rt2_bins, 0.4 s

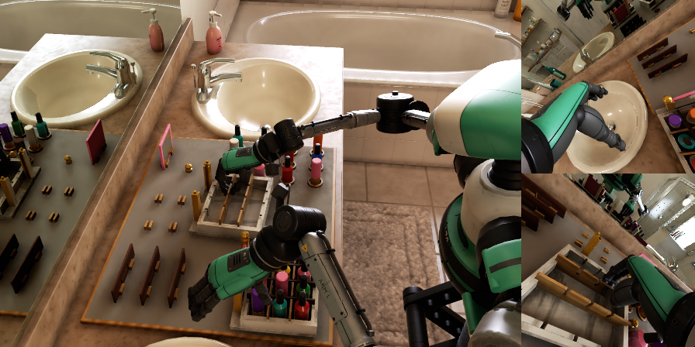R 602 -245 61, 20 -1 -98, 98 -3 20, 0, tips 15 40 123, 24 52 125, 6 52 125, -10 43 56, -22 42 51. L 517 200 206, 0 0 -100, -98 -17 0, 96, tips 15 12 123, 21 -106 124, 4 -106 125, -13 -107 122, -28 -104 102. Base. Camera 393 776 972, 10 -76 -64, -99 -12 -1

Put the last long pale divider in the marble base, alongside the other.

0 128 128 126 128 129 128 255 125 113 140 131 137 134 129 137 135 128 128 128 128 128 128 128 128 128 128 128 128 0 128 128 128 128 128 128 128 128 128 128 128 128 128 128 128 128 128 128
